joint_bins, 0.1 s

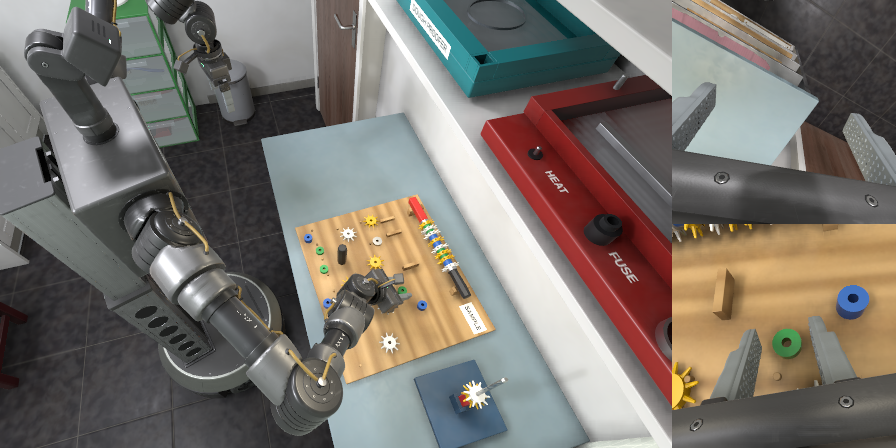R joints 45 76 -78 113 -8 -41 -84, 540 -477 37, 76 -8 -64, -10 -99 0, 42. L joints 150 28 -119 137 -53 37 -162, 350 190 334, 0 0 -100, 0 100 0, 110. Torso joints 768. Base. Camera 144 -731 1017, 30 46 -83, 84 -54 1

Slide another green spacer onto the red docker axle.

134 128 119 127 132 128 128 97 128 128 128 128 128 129 128 255 127 128 128 128
